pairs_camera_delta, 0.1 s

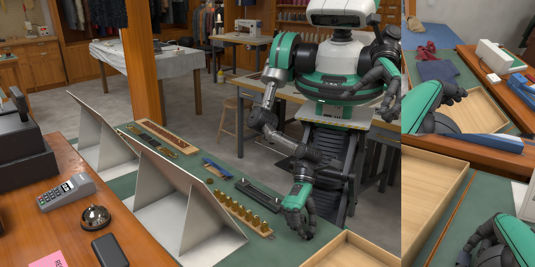R 298 276 901, 29 96 4, -82 27 -50, 9, tips 15 30 125, 15 64 126, 6 43 75, -10 40 66, -21 39 60. L 385 -72 764, -69 72 3, -38 -40 83, 96, tips 15 12 123, 21 -106 124, 4 -106 125, -13 -107 122, -28 -104 102. Camera 1499, -5 -91 -42

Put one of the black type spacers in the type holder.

R: position x=+0 y=+0 z=+0 grip=-9 thumb thumb_x=+0 thumb_y=+3 thumb_z=+0 index index_x=+0 index_y=-5 index_z=+0 middle middle_x=+0 middle_y=+0 middle_z=+0 ring ring_x=+0 ring_y=+1 ring_z=+0 little little_x=+0 little_y=+0 little_z=+0 | L: position x=+0 y=+0 z=+0
